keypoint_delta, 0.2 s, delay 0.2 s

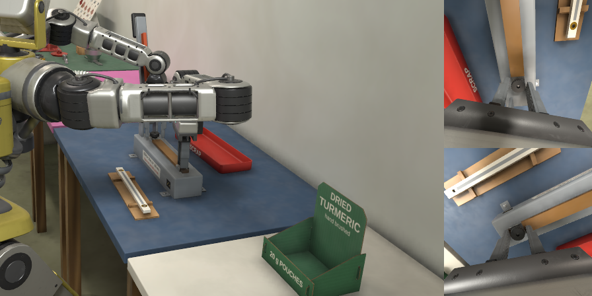R -60 553 1386, 0 100 0, -21 0 98, 34. L -155 553 1588, 0 100 0, -99 0 -12, 34. Base. Camera 640, 3 35 94, 100 -8 0

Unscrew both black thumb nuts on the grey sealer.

R501500500483501506514500495 L499500500512501515490501486 B500500500
